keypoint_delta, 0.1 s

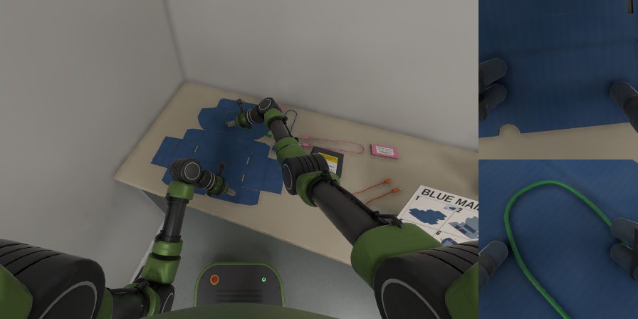R -10 753 696, -30 71 64, 86 -9 51, 85, tips 0 -52 145, 12 50 146, -12 52 147. L -67 755 340, 11 94 32, 90 4 -44, 86, tips 0 53 145, 12 -50 147, -12 -51 146. Base. Head 0 58. Camera 1576, 0 85 53, 100 0 0

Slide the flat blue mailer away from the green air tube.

R500500500496501498504500503t500500500i500500500m500500500 L501504500491500503509500494t500492500i500505500m500507500 B500500500
